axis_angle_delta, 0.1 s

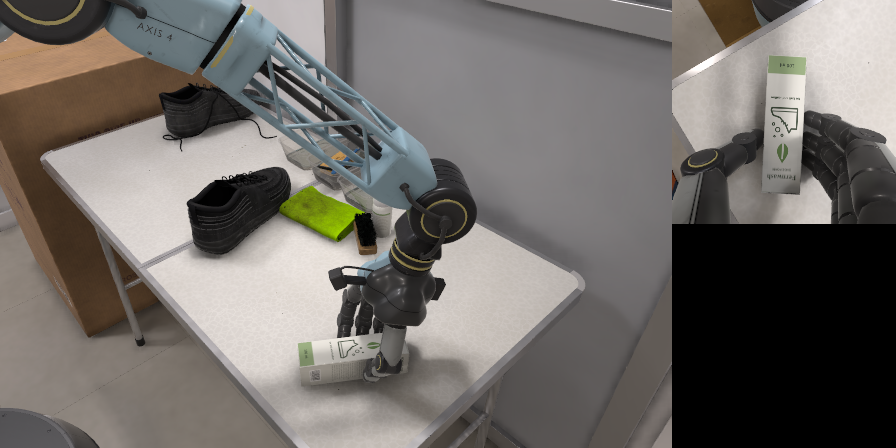R 829 113 36, -29 -6 -95, -20 98 0, 45, tips 0 -36 176, 30 32 178, 0 32 178, -30 32 178. Camera 823 -417 675, -6 80 -60, 100 6 -2

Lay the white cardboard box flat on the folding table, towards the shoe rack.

position: 0.0 0.0 0.3; gripper: 5.6; thumb: 0.0 -0.6 0.0; index: 0.0 0.7 0.0; middle: 0.0 0.7 0.0; ring: 0.0 0.7 0.0
